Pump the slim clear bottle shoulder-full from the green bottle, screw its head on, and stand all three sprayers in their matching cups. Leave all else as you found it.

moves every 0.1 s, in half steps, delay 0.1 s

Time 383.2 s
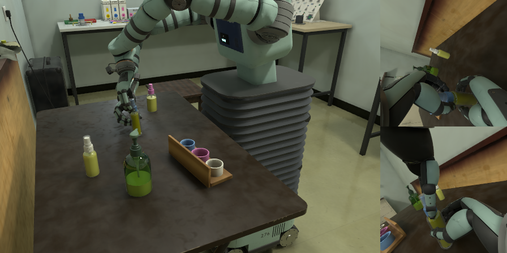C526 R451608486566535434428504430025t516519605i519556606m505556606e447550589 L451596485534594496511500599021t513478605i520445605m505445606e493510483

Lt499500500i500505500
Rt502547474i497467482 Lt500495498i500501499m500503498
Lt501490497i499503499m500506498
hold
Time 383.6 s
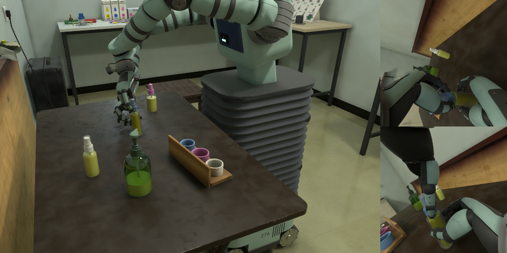C526 R451608486566535434428504430025t516519605i519556606m505556606e447550589 L451596485534594496511500599019t513477605i520446606m506445605e493510483

Li499504499
hold
hold
Lm499506498
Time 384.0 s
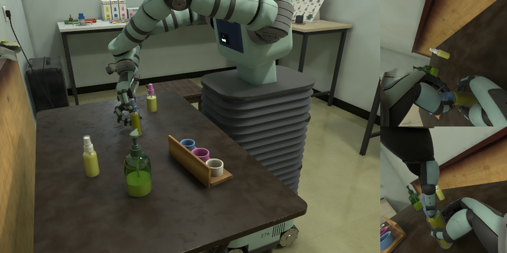C526 R451608486566535434428504430025t516519605i519556606m505556606e447550589 L451596485534594496511500599018t513476604i520446605m506446606e493510483

Lt501490498
hold
hold
Lt501490497i500505498
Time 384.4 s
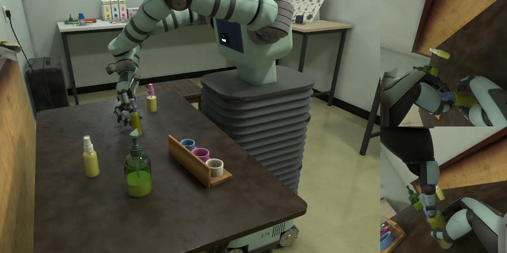C526 R451608486566535434428504430025t516519605i519556606m505556606e447550589 L451596485534594496511500599017t513476605i520446605m505446606e493510483

hold
Lt501489497
hold
Li499505499
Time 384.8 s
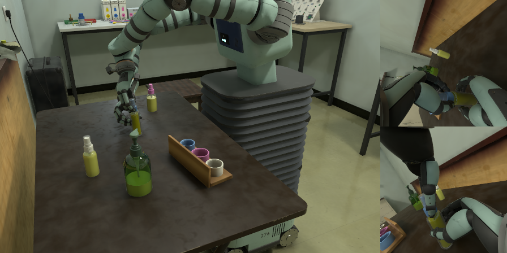C526 R451608486566535434428504430025t516519605i519556606m505556606e447550589 L451596485534594496511500599017t513476604i520447605m505446606e493510483

hold
Lm500507498
R501500502 Lt501488496m500507497
R501498502500500500500t501538484i497474489m499485494
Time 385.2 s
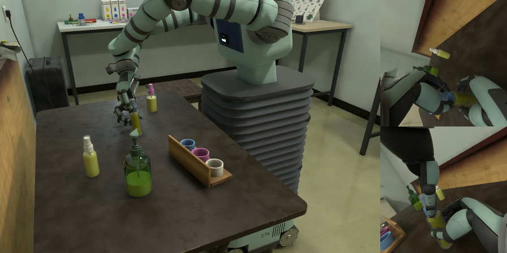C526 R451608486566535434428504430025t516519605i519556606m505556606e447550589 L451596485534594496511500599017t513476604i520447605m505446606e493510483

Rt500514497i499491497m499495498
R503498500t500499500i500501500m501500500
Rt500499500m501501500
Rt500499500i499502500m501502500
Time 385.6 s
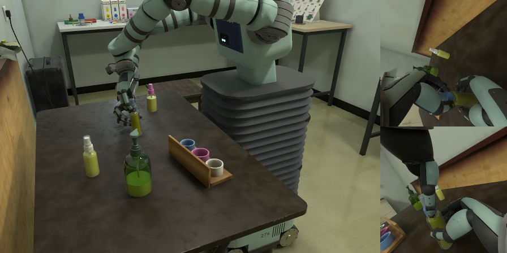C526 R451607486567535434429504430028t516516605i520557606m504557606e447550589 L451596485534594496511500599017t513476604i520447605m505446605e493510483

Rt499499500i499502500m500502500
Rt499496499i499505500m500505500
Rt498492498i499510499m500510499
Rt497490499i499512499m499513499
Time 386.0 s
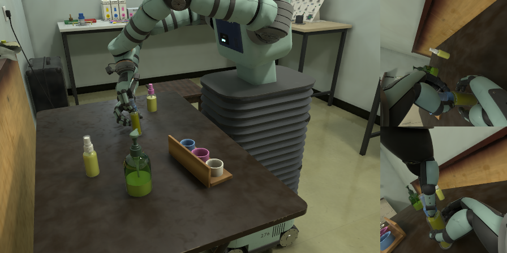C526 R451608486567535434429504430035t516514605i519561606m504561606e447550590 L451596485534594496511500599017t513476604i520447605m505446605e493509483

Rt498494500i499509500m499509500
Rt498498500i500504500m499504500
Ri500501500
hold
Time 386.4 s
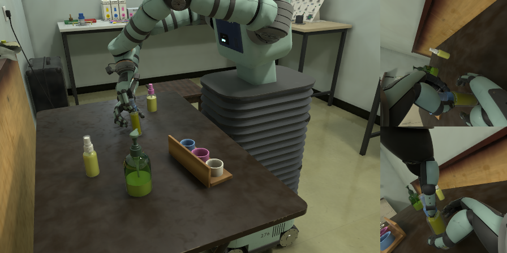C526 R451608486567535434429504430052t513507604i518571605m503571606e447550590 L451596485534594496511500599017t513476604i520447605m505446605e493509483

hold
hold
hold
R501496502
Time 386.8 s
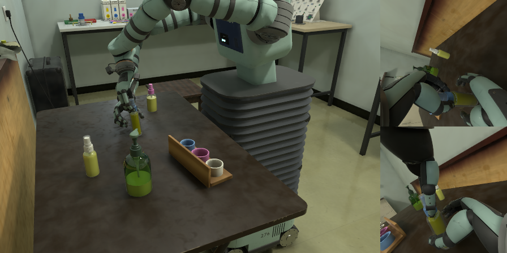C526 R451608486567535434429504430051t513507604i518571605m503571606e447550590 L451596485534594496511500599017t513476604i520447605m505446605e493509483

R492492513
R481486528 Lt501488497i499506498
R474482550
R472480571
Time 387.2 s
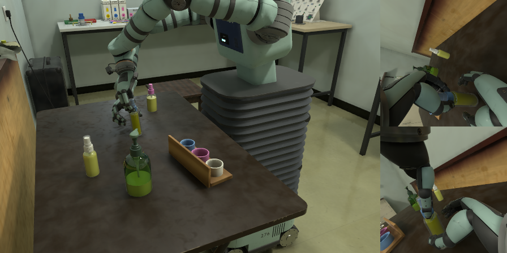C526 R448606490566535434428504430051t513507604i518571605m503571606e446546594 L451596485534594496511500599017t513476604i520447605m505446605e493509483

R483480588
R496484596
R504486603
R507488605 L503498500
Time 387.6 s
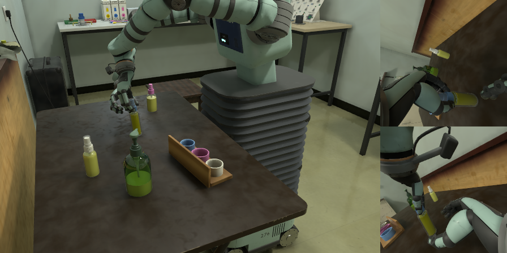C526 R444603509566535434428504431051t513507604i518571605m503571606e444540612 L451596485534594496511500599017t513476604i520447605m505447605e493509483

R510490605
R512490604
R512488604
R509488604e521466561
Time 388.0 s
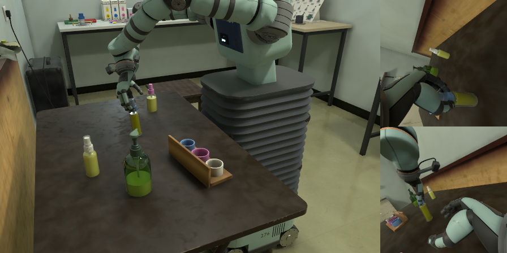C526 R445601533566535433428504431051t513507604i518571605m503571606e447533630 L451596485534594496511500599017t513476604i520447605m505447605e493510483

R509490604e524466559
R509490604e527470557
R509488604
R509488604
